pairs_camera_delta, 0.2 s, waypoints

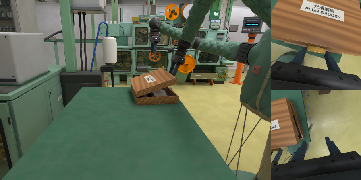R 143 -298 1410, -1 95 31, -13 -31 94, 60. L 245 -113 1199, -34 91 25, -14 -31 94, 59. Base. Camera 414, 2 -95 -31

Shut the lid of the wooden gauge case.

R: position x=+0 y=+0 z=+1 | L: position x=+13 y=+43 z=+15 rotation rx=-0.6 ry=-0.3 rz=+0.9 grip=-14 | base forward=+0 left=+0 turn_left=+0.0
